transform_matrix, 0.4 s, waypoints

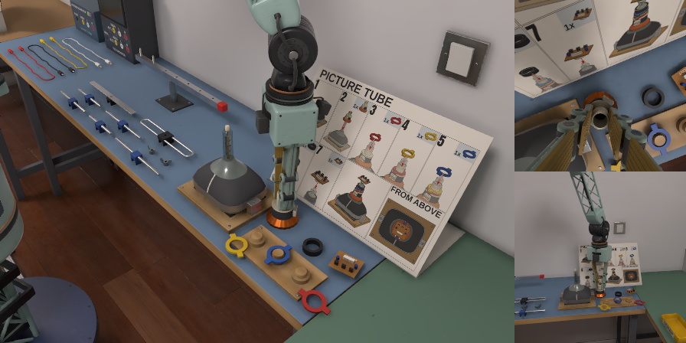R 703 342 70, 0 0 -100, 64 -77 0, 28. Base. Camera 1012 -377 710, -37 71 -60, 88 47 1
matrix: 0.771 0.637 0.002 0.703 0.637 -0.771 -0.001 0.342 0.001 0.002 -1.000 0.070; gripper: 0.028
base: 0.000 0.000 0.000

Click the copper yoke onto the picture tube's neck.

matrix: 0.962 0.272 -0.001 0.691 0.272 -0.962 -0.004 0.343 -0.002 0.003 -1.000 0.136; gripper: 0.018
